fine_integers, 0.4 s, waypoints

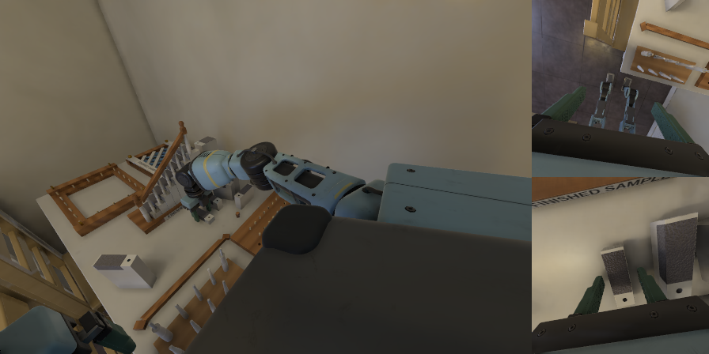R 639 -340 24, 1 0 -100, 4 -100 0, 55. L 320 47 302, 0 0 -100, 2 -100 0, 110. Base. Head -57 38. Camera 147 -72 606, 43 -66 -62, -84 -55 0
63927,-34044,2430,31375,596,96,5547,31979,4670,30234,-31394,-304,57,11000,0,0,0,-9915,6631

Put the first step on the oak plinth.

63922,-34052,2443,31371,593,93,0,31982,4631,30190,-31403,-272,24,11000,18,-26,-1,-9911,6634
